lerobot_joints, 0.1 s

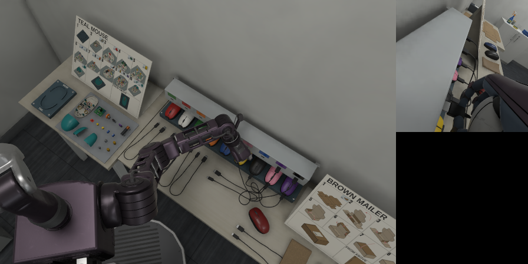R joints 39 3 75 87 -66 -80 73, 291 -535 131, 14 -8 -99, -84 -53 -8, 4, tips 15 27 91, 18 50 92, 6 36 54, -8 34 49, -16 30 49. Torso joints 798. Base. Camera -133 -266 1293, 43 -9 -90, -17 -99 2
{"j1.pos": 39.3, "j2.pos": 2.7, "j3.pos": 75.2, "j4.pos": 86.6, "j5.pos": -65.8, "j6.pos": -80.2, "j7.pos": 73.1, "grip.pos": 5, "thumb_x.pos": 14.9, "thumb_y.pos": 26.7, "thumb_z.pos": 90.5, "index_x.pos": 18.1, "index_y.pos": 49.8, "index_z.pos": 91.7, "middle_x.pos": 5.7, "middle_y.pos": 36.3, "middle_z.pos": 54.3, "ring_x.pos": -8.0, "ring_y.pos": 33.7, "ring_z.pos": 49.4, "little_x.pos": -15.8, "little_y.pos": 29.6, "little_z.pos": 49.0, "t1.pos": 798.2, "forward.pos": 0.0, "left.pos": 0.0, "turn_left.pos": 0.0}

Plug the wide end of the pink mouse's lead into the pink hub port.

{"j1.pos": 41.9, "j2.pos": 3.7, "j3.pos": 77.0, "j4.pos": 84.3, "j5.pos": -68.3, "j6.pos": -79.6, "j7.pos": 73.7, "grip.pos": 0, "thumb_x.pos": 16.2, "thumb_y.pos": 38.7, "thumb_z.pos": 84.3, "index_x.pos": 17.3, "index_y.pos": 38.6, "index_z.pos": 84.6, "middle_x.pos": 5.7, "middle_y.pos": 36.3, "middle_z.pos": 54.4, "ring_x.pos": -8.1, "ring_y.pos": 33.7, "ring_z.pos": 49.5, "little_x.pos": -15.2, "little_y.pos": 29.7, "little_z.pos": 49.1, "t1.pos": 797.9, "forward.pos": 0.1, "left.pos": -0.1, "turn_left.pos": 0.0}
